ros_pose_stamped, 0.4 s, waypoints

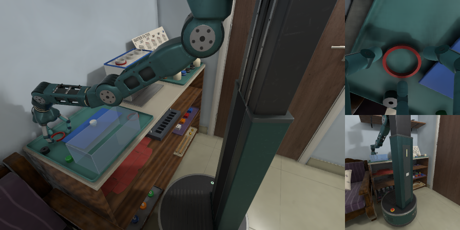R 699 -47 803, 0 0 -100, -95 30 0, 67, tips 0 -42 152, 36 21 153, -36 21 153. Base. Camera 121 515 1362, 7 -79 -61, -100 -7 -2
pose: {position: {x: 0.6988, y: -0.0469, z: 0.8032}, orientation: {x: 0.590, y: -0.807, z: 0.001, w: 0.001}}
gripper: {position: 0.0669}
thumb: {thumb_x: 0.0000, thumb_y: -0.0419, thumb_z: 0.1525}
index: {index_x: 0.0364, index_y: 0.0210, index_z: 0.1527}
middle: {middle_x: -0.0358, middle_y: 0.0207, middle_z: 0.1526}
base: {forward: 0.0000, left: 0.0000, turn_left: 0.000}

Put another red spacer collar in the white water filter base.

pose: {position: {x: 0.6991, y: -0.0468, z: 0.7985}, orientation: {x: 0.590, y: -0.807, z: -0.002, w: -0.002}}
gripper: {position: 0.0674}
index: {index_x: 0.0369, index_y: 0.0214, index_z: 0.1528}
middle: {middle_x: -0.0361, middle_y: 0.0205, middle_z: 0.1526}
